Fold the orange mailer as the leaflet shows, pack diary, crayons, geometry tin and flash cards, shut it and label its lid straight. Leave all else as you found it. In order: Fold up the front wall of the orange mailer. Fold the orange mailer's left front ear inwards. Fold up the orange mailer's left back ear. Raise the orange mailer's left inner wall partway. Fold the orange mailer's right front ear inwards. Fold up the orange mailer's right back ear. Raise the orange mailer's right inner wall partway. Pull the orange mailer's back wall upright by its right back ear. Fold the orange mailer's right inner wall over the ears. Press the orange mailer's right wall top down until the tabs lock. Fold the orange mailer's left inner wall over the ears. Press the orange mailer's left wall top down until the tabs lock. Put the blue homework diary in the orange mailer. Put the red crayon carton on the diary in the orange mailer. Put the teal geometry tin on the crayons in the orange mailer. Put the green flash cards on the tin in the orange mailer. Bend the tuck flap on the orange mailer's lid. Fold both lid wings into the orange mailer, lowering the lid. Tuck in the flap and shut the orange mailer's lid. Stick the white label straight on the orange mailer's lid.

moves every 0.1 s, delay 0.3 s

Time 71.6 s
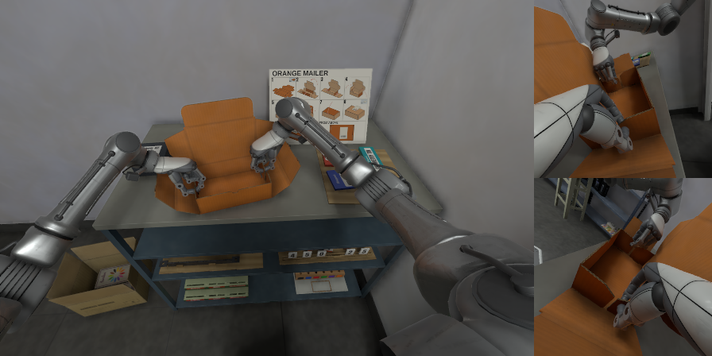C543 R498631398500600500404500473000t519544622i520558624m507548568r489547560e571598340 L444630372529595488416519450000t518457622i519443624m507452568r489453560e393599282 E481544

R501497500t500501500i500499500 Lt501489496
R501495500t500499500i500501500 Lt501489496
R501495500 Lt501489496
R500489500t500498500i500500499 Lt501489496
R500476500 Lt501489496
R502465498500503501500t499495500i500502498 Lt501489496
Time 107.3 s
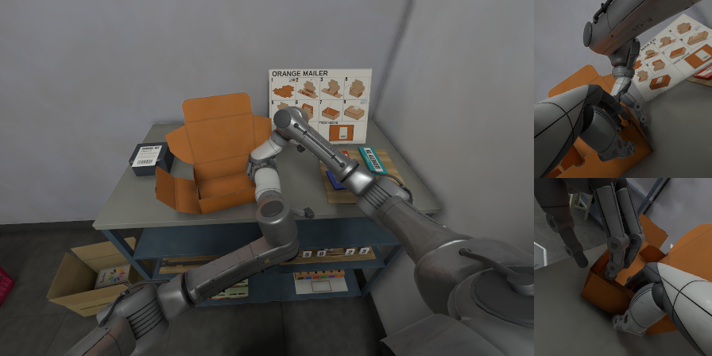C543 R497636393501600500404501471024t515530634i525569636m506571635r489572631e572602338 L502623374490580559515560421040t514477634i525421635m506421635r489421631e439624281 E481544

Ri500493500m500495500r500496500
Ri500494499m500495500r500496500 Li498524494
Ri500498499m500495500r500496500
Rm500495500r500496500
Ri499499499m500495500r500496500
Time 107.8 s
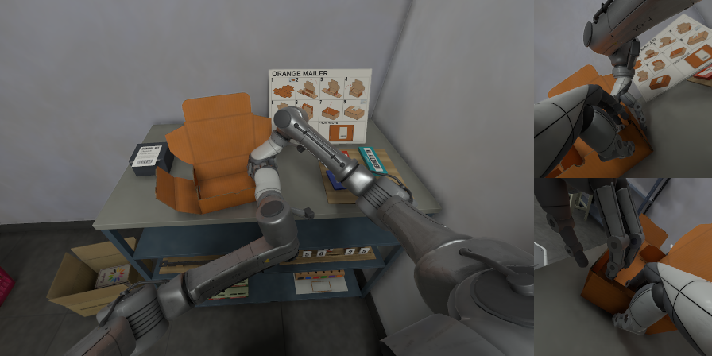C543 R497636394501600500404501471013t515532634i525559636m506563635r489566631e572602338 L502623374490580559515560421040t514477634i525421635m506421635r489421631e439624281 E481544

Rt501510498i498491497m500498498r500493500
Rt502523493i497485494m500495496r500491500
Rt504534486i495479490m500491494r500493498
Rt504534486r500493497
Rt504534486i494480491m499491496r500492496
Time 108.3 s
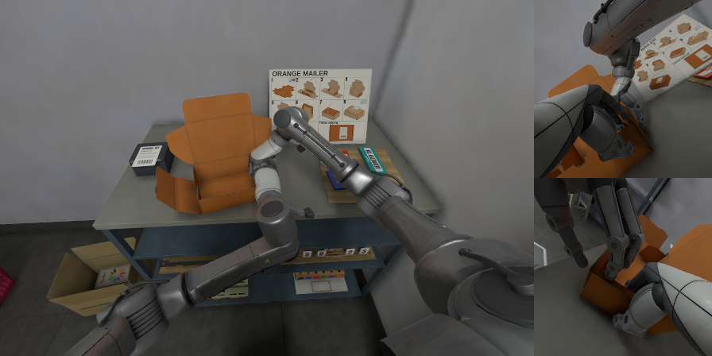C543 R497636393501600500404501471010t515532634i525558636m506559636r489559631e572602338 L502623374490580559515560421040t514477634i525421635m506421635r489421631e439624281 E481544

R500500500t503532486r500494497 Li498524494
R500500501t503532486
R501500501t503532486
Rt503532486
Rt503532486i494481491
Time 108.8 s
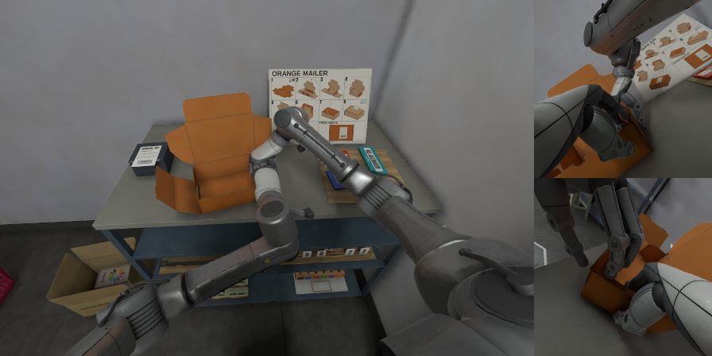C543 R497636393501600500404501471004t516535633i526554635m506556634r488557632e572602338 L502623374490580559515560421040t514477634i525421635m506421635r489421631e439624280 E481544

R501500501t503531487r501493497
R501500502t503531487 Li498525494
Rt503531486
Rt502531487i496480490
Rt502531487r500492496
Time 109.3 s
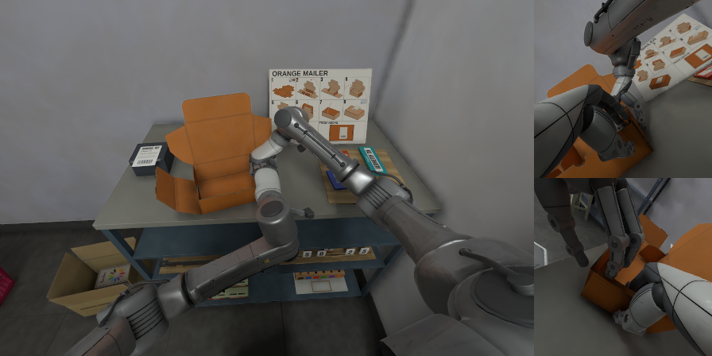C543 R498636394501600500404501470004t516536633i525555636m506556634r488557632e572602338 L502623374490580559515560421040t514477634i525421635m506421635r489421631e439624281 E481544

Rt502531487
Rt501520493i497487494m500495498r500495498
Rt500505499i499497499m500499500r500499500
R500500501t500499500i500501500m500501500r500501500
hold
Rt500500499i500501499m500501499r500501499
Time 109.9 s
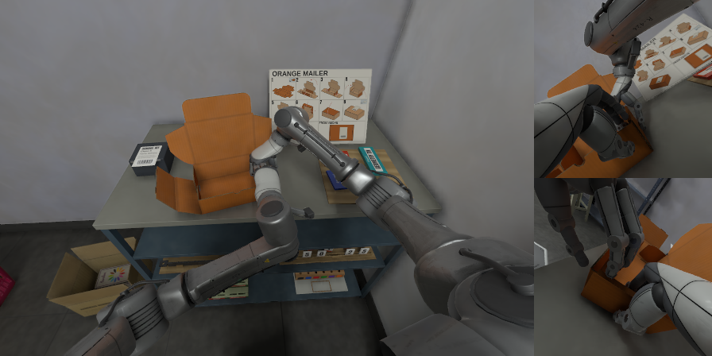C543 R498636394501600500405501470004t516536633i525555636m506557635r489557632e572602339 L502623374490580559515560421040t514477634i525421635m506421635r489421631e439624281 E481544

Rt500500499r500501500
Rt500497500i499503500m500504500r500504500
Rt499493500i500510500m500510500r500509500
Rt499492501i500515500m500512501r500511499
Rt499495501i500512500r500509499
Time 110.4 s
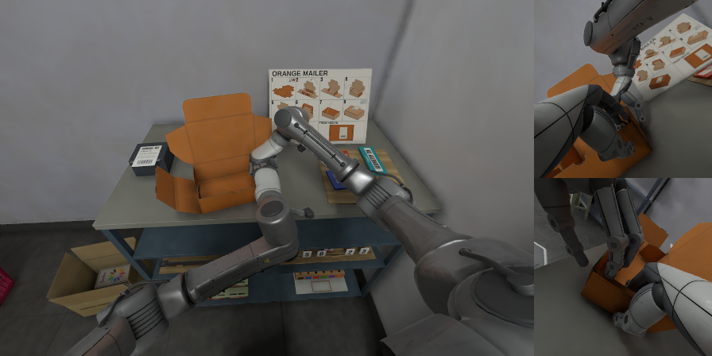C543 R498636394501600500404501471009t516533633i525558635m506559634r489560632e572602338 L502623374490580559515559421040t514477634i525421635m506421635r489421631e439624280 E481544

Rt500499501i500506500
Rt500502500
Rt500503500
hold
Rt500502500
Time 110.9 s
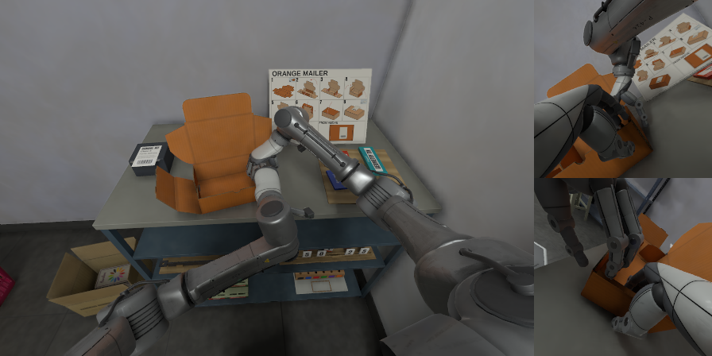C543 R498636394501600500404501471029t515527634i524572635m506571635r489572631e572602338 L502623374490580559515559421040t514477634i525421635m506421635r489421631e439624280 E481544

R499501500
R499495500
R499478501
R499461501
R500454501
R504459502
R514475506500498501500
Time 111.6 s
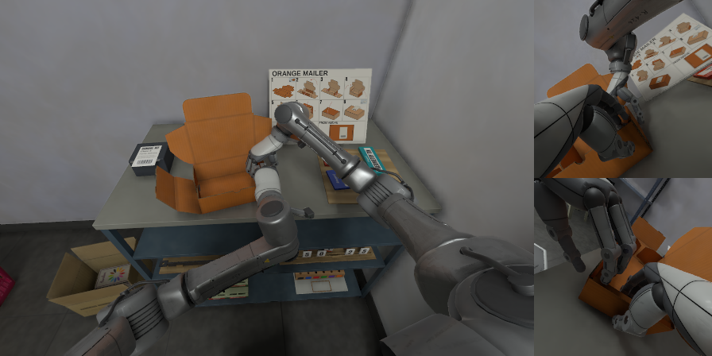C543 R497630394501600500404501471026t515529634i525572635m506571635r489572631e572601339 L502623374490580559515559421040t514477634i525421635m506421635r489421631e439624280 E481544

R520492508500497501500
R514506506499498501500
R505512502
R500513501 Li497525494
R499511501 L497518503
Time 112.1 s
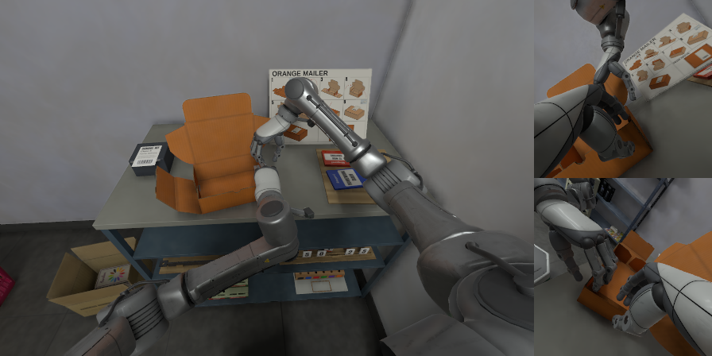C543 R503616396500600501405500468026t515529634i525572635m506571635r489572631e575593343 L502623374490580559515559421040t514477634i525421635m506421635r489421631e439624280 E481544

R500514501 L497520504
R501518501m501502501 L496521505
R502521502m501503502 L496523506i499526494
R502524502i501502501m501504503 L495524507
R502524502m501505504 Li499527493
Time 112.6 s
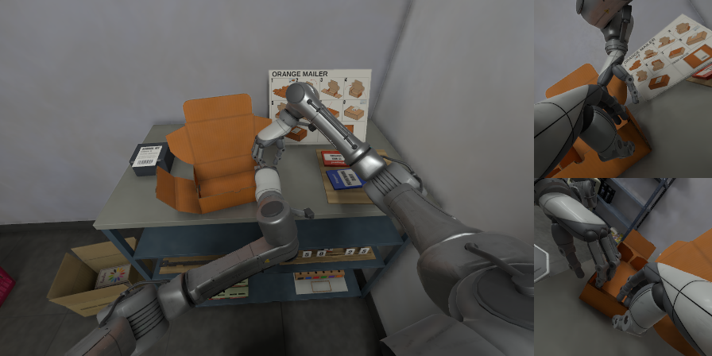C543 R502620397498600500405499468024t515530634i524570635m506569633r489572631e575595343 L502624374490580559515560421041t514477634i523420636m506421635r489421631e439624281 E481544

Ri501504502m501507505
Ri501505503m501508506
Ri501507503 Li497529492
Ri500503501m501513508 Li496531492
Ri499499499m501517510 Li495531491
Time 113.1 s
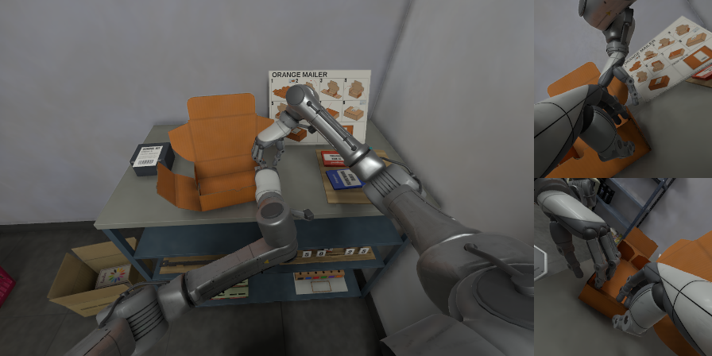C543 R502621397497600501405498468021t515530634i525568634m506565630r489572631e575595343 L502624375491580560515561422042t514477634i526418636m506421635r489421631e438624282 E481544

Ri499498499m501520511 Li495532491
Rm501522512
Ri500499500m501523513 Li495532491
Rm501524512 Li494532490
Rm501525512 Li494533490
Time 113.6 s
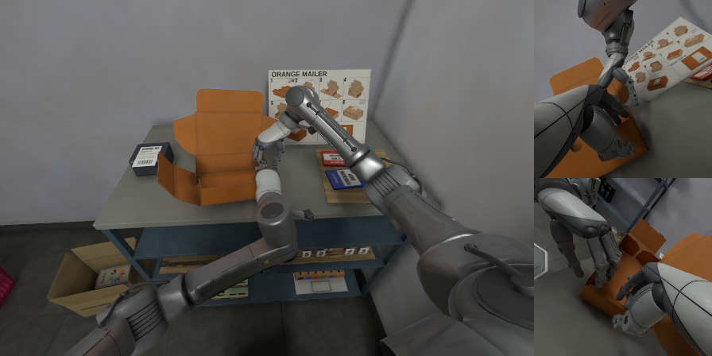C543 R502621397498600502405498468021t515530634i525572636m506561627r489572631e575596343 L503625375491580560514560422042t514477634i528417636m506421635r489421631e438624281 E481544

R500515501m501525512 L493518506
R500510502m501524511 L493514507492497502500e502496504
R500506502498499498500m501524511 L494509507i496532490
R499503502 L495506505493497502500
R499503501499499498500i500497499m500521508 L497505503
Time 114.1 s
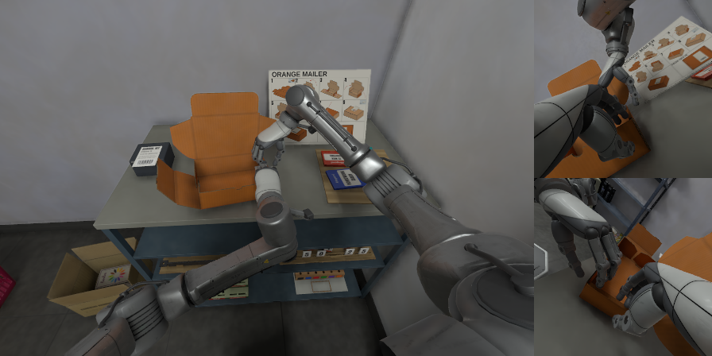C543 R502621397498600502405499468023t515530634i525572636m506566630r489572631e575596343 L502624375491580559515560421041t514477634i525419635m506421635r489421631e438624281 E481544

R499503500 L498505502i499523492
R498503499m499517506 L497505500i499521493
R497502498i500497499m499515505 L497504498497500500500i500518494
R498500498i500500501m500492498 L497503498i500516495
R499499498m500485496 L497503498i500513497
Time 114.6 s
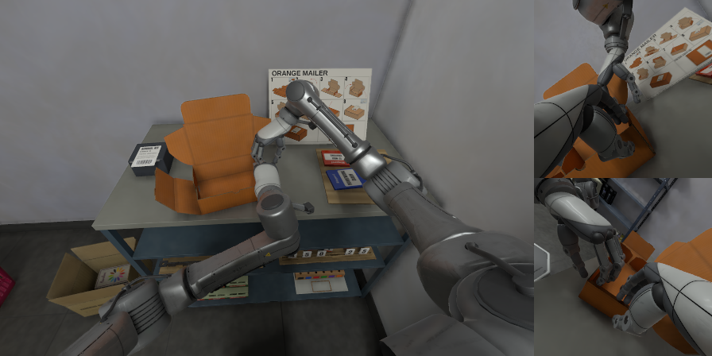C543 R502619396499600501406499467030t515530634i525572635m507580638r489572631e575594342 L501622375488582556516557420036t514477634i522429633m506421635r489421631e439622282 E481544

R500498499m500485495 L498501498i500511497
R500498499i500502500m500491497 L499498498i501496502
R500497499i500502500 L497485498i502484505
R501495498 L494472497i502482505e496491509
R502495499 L482468497499504500500i501487502
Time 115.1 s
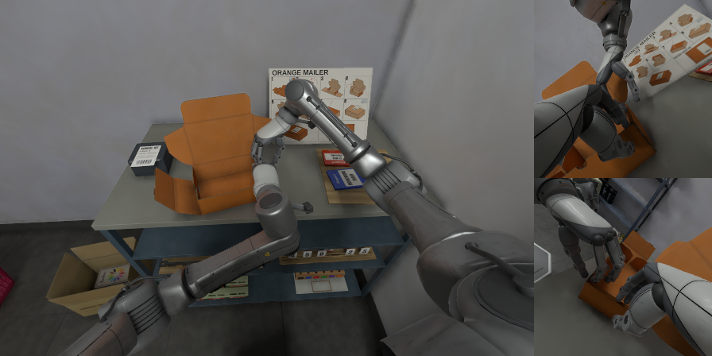C543 R502618395500600500406500467027t515530634i525571636m506575636r489572631e575593341 L500623374488583554516555418029t514477634i523443630m506421635r489421631e439622281 E481544

R502496499 L468474496497509500500
R500497499 L457483495496513500500i500497500
R499498499 L452489495495515500500e437488494
L451491495495516500500e432482492
L450491495495516500500e434479487
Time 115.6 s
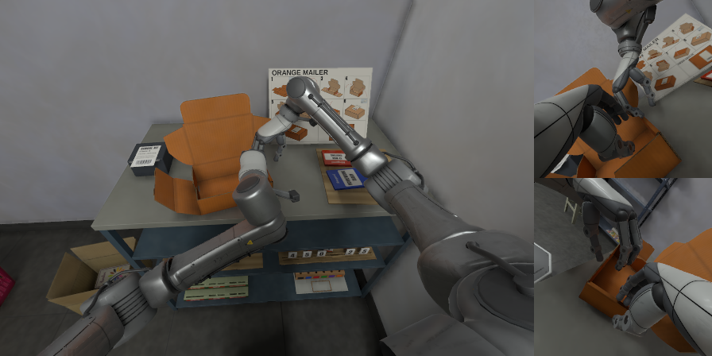C543 R503617395500600500406500467026t515530634i525572636m506572636r489572631e575592341 L491611373493585552509553416039t514477634i525422635m506421635r489421631e432619283 E481544

L451492494495515500500e439479482
L451492494495515500500e441475480
L450493495495516500500e442469478
L451492496495516500500
L464493497496511499500
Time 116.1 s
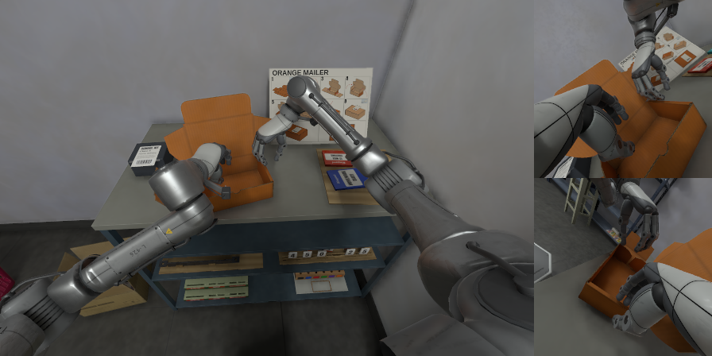C543 R503616395500600500406500467026t515530634i525572636m506572636r489572631e576592341 L467606370506589545485545412040t514477634i525422635m506421635r489421631e400611276 E481543

L483496498498505499500
hold
hold
hold
hold
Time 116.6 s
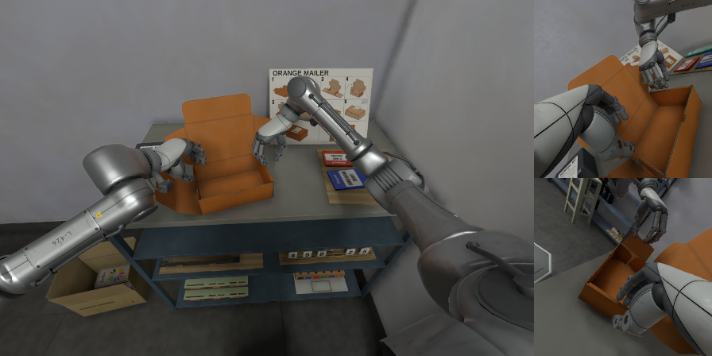C543 R504616395500600500406500467026t515530634i525572636m506572636r489572631e577592342 L451604368515592537468540414040t514477634i525422635m506421635r489421631e378598267 E481544

hold
L500501499
hold
hold
hold
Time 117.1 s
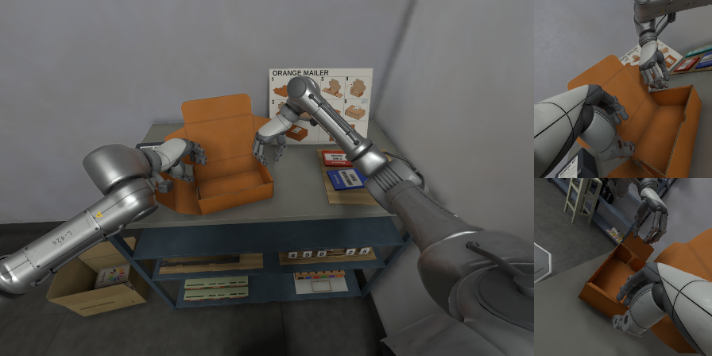C543 R504617395500600500406500467026t515530634i525572636m506572636r489572631e576592341 L451604368515592537468540414040t514477634i525422635m506421635r489421631e378598267 E481544

R484499490500502500500 L480498494499504501500
R468498482500505500500 L459497489499508501500
R459498477500506500500 L447496486498509501500
R461501478500506500500 L447497486498509501500
R473516485500504500500 L449497488498509501500
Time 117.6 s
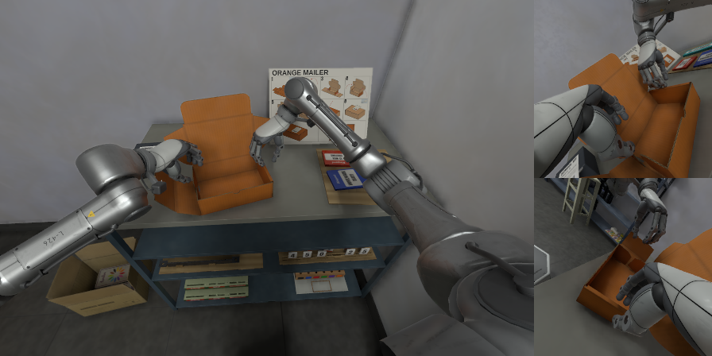C543 R499617393500600500405500469026t515530634i525572636m506572636r489572631e575593341 L446604366515592536465539415040t514477634i525421635m506421635r489421631e375596265 E481544

R485532492500503500500 L451501489498509501500
R494542496 L456512489499507501500
R499542498 L463524489500504500500
R501530499 L480533493497502501500
R501517499 L494536498495500503500
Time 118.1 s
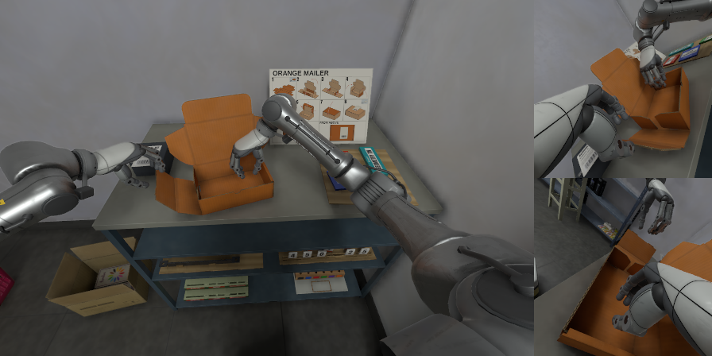C543 R485625386501600500403501476026t515530634i525572636m506572636r489572631e569600339 L420604360519593531451536421040t514477634i525422635m506421635r489421631e359578248 E481544

R502510500 L503536501495500504500
R502509499 L504537500496500503500
R501509499 L503537499497500502500
R501513499 L504536501498500502500
Rm500501500 L513524506500504501500
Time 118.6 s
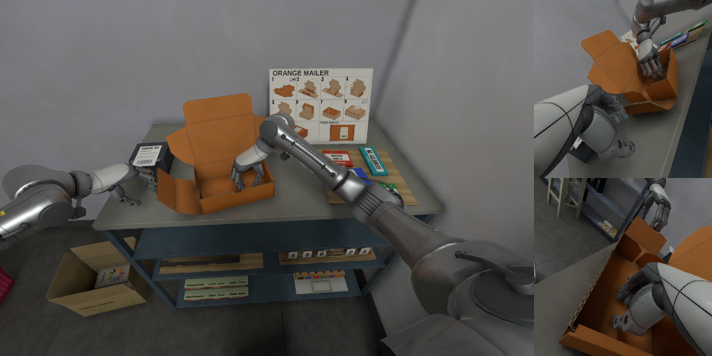C543 R485637386500600500403500477026t515530634i525572635m506571635r489572631e569606335 L412622358516595525447530420040t514477634i525422635m506421635r489421631e357578244 E481544

R502514500 L523511511501509499500
L529502514502512498500
Rt500505499i500498500m500499500 L529500513503512498500
Rt501510498i499495499m500497499 L522496511505512496500
Rt501515496i499492498m500496499 L514492508506513494500m501500501
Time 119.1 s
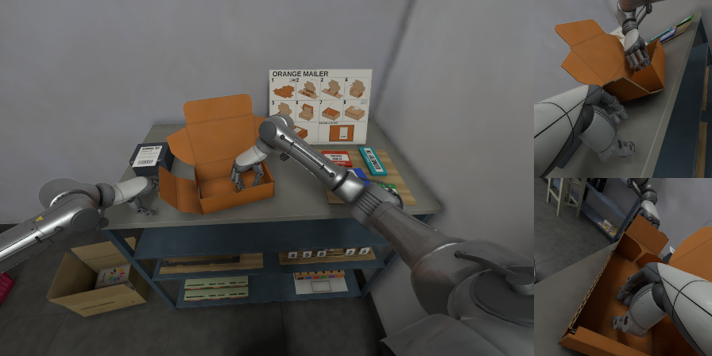C543 R485637387500600500403500477026t515529634i525571635m506571635r489572631e568606336 L419635361518596523441529425040t514477634i525422635m506421635r489421631e362585250 E481544

Rt501516496 L509488507506512493500
Rt501513497 L510489507505512493500
R505512500t498490503i500504502m500506502 L511491507504513494500
Ri500506503m500508503 L513491508504514495500
Rt498487503i500507503m500509503 L514493510503515496500
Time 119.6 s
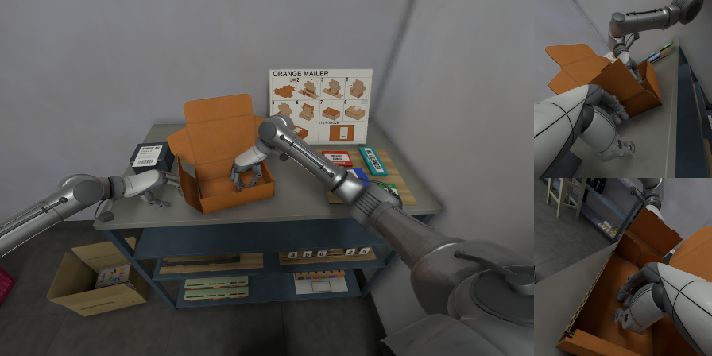C543 R484638386499600500403499476009t517542630i525567633m506566633r489572631e568606336 L428631366532591526429541442040t514477634i525422635m507422636r489421631e365585258 E481544

Rt498487503i500507503m500507503 L514494510501515497500m500499500
Rt498488503m501507502 L509496506500509499500
Rt498488503i500507502 L503498502499502502500m500498500
Rt498487503i500507502 L497501497499495503500e492493495
Rt497486503i500508502m500505502 L493503495499491502500
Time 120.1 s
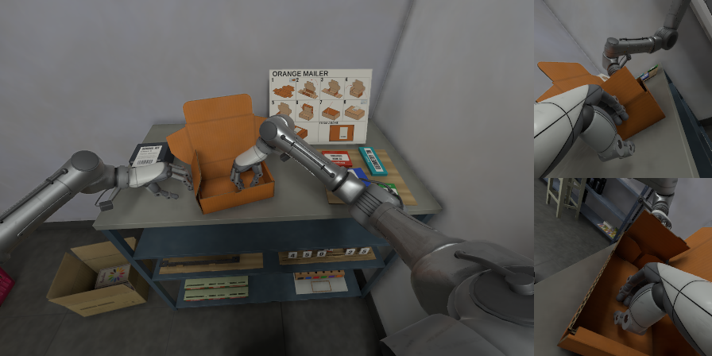C543 R484637386499600500403499476018t516536632i525569635m506570635r489572631e568606336 L434628370545587521421550464039t514477634i525422635m507423635r489421631e373590267 E481544

Rt497484503 L492505494499490500500m499498500
Rt497483502i500509502 L491506494500489500500
Rt497482502 L490510493500487500500
Rt497481502i501510502 L488512491500484500500
Rt497482502 L489511492500485501500
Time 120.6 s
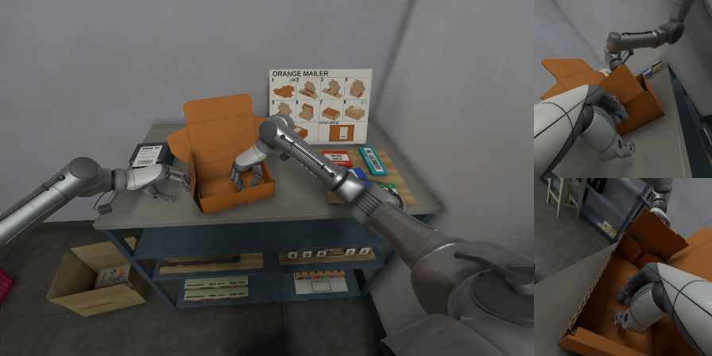C543 R484637386499600500403499476019t516535633i525569635m507572635r489572631e568606336 L432629368540588525425547454040t514477634i525422635m506421635r489421631e370588264 E481544

Rt497482503i501511503 L491507493499488501500e488489486
L493505495499489501500m501500500
Ri501512503 L494504496500490501500
Rm500503502 L497503497500494500500m501501500
Rt497482502i501513502 Lm500501500
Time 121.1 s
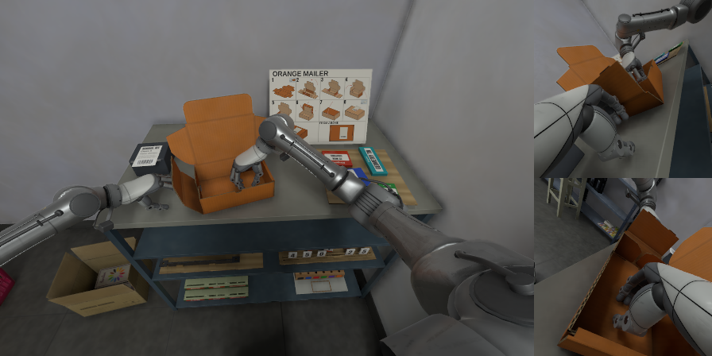C543 R484637387500600500403500476024t515531634i525569635m507573635r489572631e568606336 L425633365532589533438546437040t514477634i525422635m506420635r489421631e363586254 E481544

Rm500502502
hold
Ri501511501m500502501
hold
Rm500501501 L502501501
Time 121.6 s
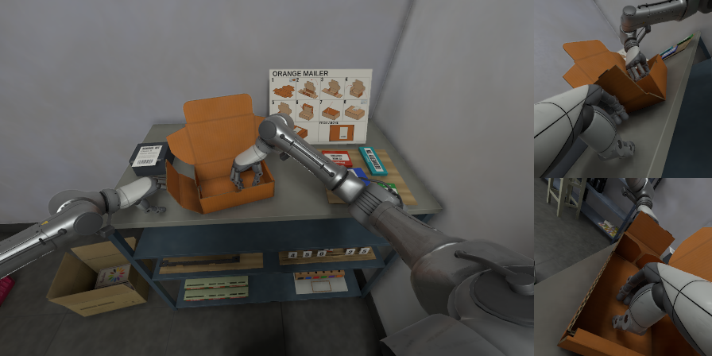C543 R484637387500600500403500476028t515529635i525572636m506573636r489572631e568606337 L424634364530589535442546432040t514477634i525422635m507421635r489421631e362585250 E481544

Rt498487501 L503501502
Rt498488501i501507501
Ri501506501m500501501
Rt498489501i501505501m500501500
Rt498490501
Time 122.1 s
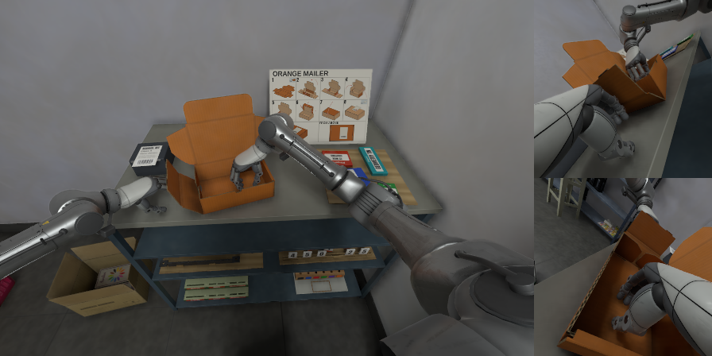C543 R484637387500600501403500477031t515527635i525575636m506573636r489572631e568606337 L424634364530589535442546432039t514477634i525422635m507421635r489421631e362585251 E481544

Ri501504501 L501496501500499501500
Rt498491501 L500482499500495500500
Rt499491500i501503500 L499469498502493499500
Rt499492500i500502500m500500499 L503468500505499496500
L506477504507506494500
Rt499494501i500501501m500499500 L508487508507510494500e496474514
Ri500500501 L509493508506511494500e505499513
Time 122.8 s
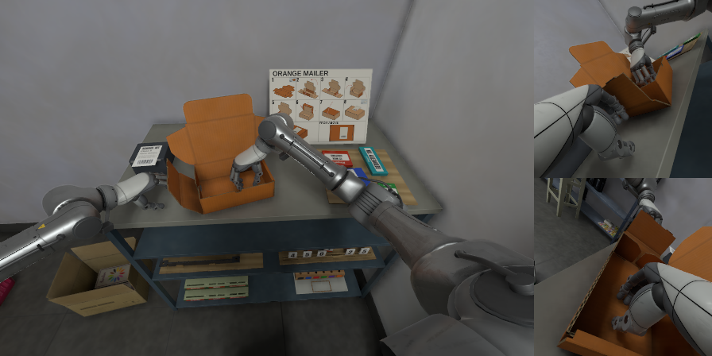C543 R484637387500600500403500477031t515527635i525575636m506573636r489572631e568606337 L424628363528588537446547430040t514477634i525422635m507422635r489421631e361587248 E481544

Rt499495501 L512495508505513494500e515526512
Rt499496501i500499501 L515496509504516494500e523537516
Rt499497501 L516497510504517494500
Ri500498500 L516498511504518495500
Rt500498501 L519500512503516495500
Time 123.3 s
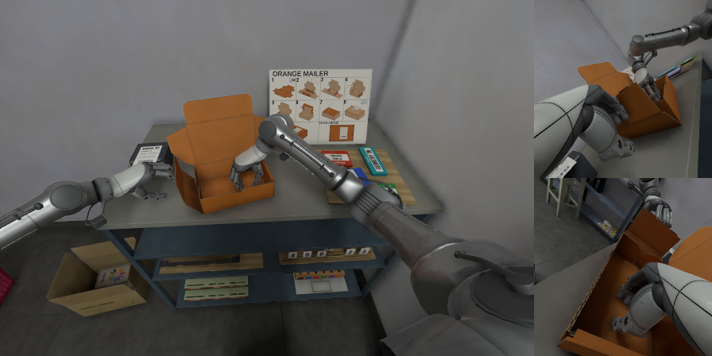C543 R484637387500600500403500477031t515526634i525575636m506572635r489572631e568606337 L428620366543580541442560445039t514477634i525422635m507421635r489421631e362584252 E481543

Rt500499501 L524502513502514495500
Ri500497500 L527504513501510498500i501498500
Rt500500501i500496500 L528506512500507501500
Ri500495500 L524505510498505506500
Rt500501500 L520505508496503511500e504482520
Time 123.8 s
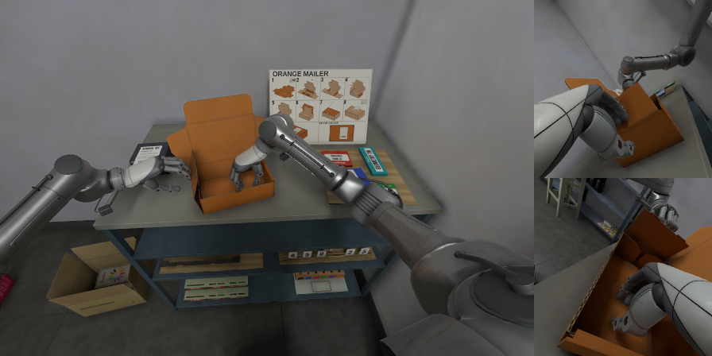C543 R484637387500600500403500477031t515526635i525575636m506572635r489572631e568606336 L437619372562572531435569467039t514477634i525422635m507421635r489421631e376597265 E481544

Ri500495499 L514505506494501515500e498475518
Rt500502500i500494499 L510506504493500517500i499501500e497473517
Rt500503500 L507505503493500518500m500499501e498471516
Ri499493499 L506505503493500518500e500470517
Rt501503499i499492498 L506506503493500518500
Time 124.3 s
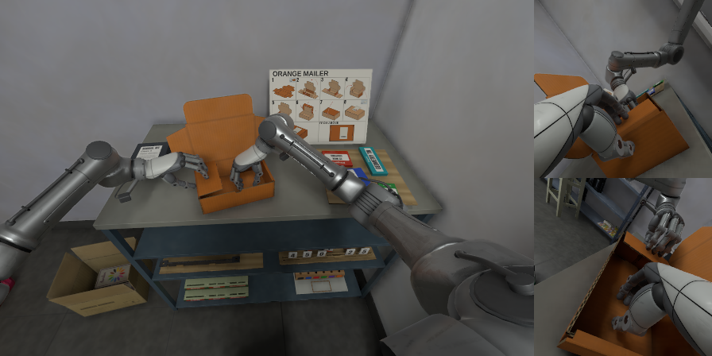C543 R484637387500600500403500477030t515527635i525574636m506572635r489572631e568606337 L447622376555580523425559470040t514477634i526420635m507422635r489421631e381592276 E481544

Rt501504499 L506509503493500518500
Ri499491498 L505511502494500518500t500499500
Rt501505499 L505512502494500518500
Rt501504500i500494499 L503515502494499517500m500501500
Ri500502500 L500520501494499515500
